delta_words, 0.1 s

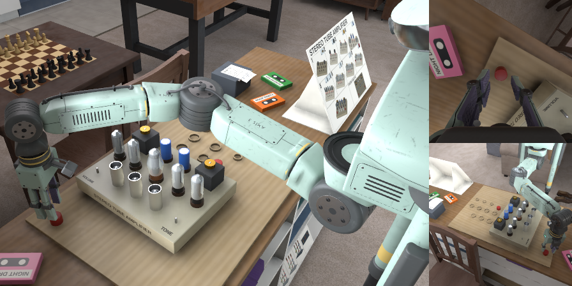R -361 712 639, 0 100 0, 12 0 99, 40. Base. Camera 785, 2 62 78, 100 -4 0

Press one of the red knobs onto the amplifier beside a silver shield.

R down 30 near 1 tipaway 0 B500500500
